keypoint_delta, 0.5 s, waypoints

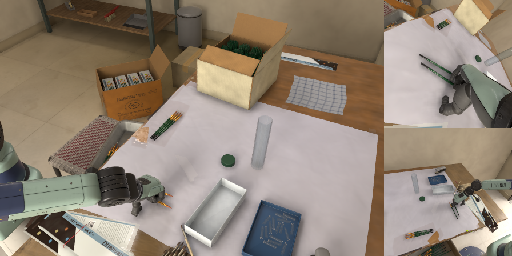R -142 782 563, 0 100 -1, 51 0 86, 28, tips 16 17 107, 16 77 108, 6 43 74, -10 40 66, -21 39 59. Camera 781, -1 66 75, 100 1 0

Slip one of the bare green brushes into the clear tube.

R501503499504501511492501493t501506500i501490500m500500500r500500500l500500500
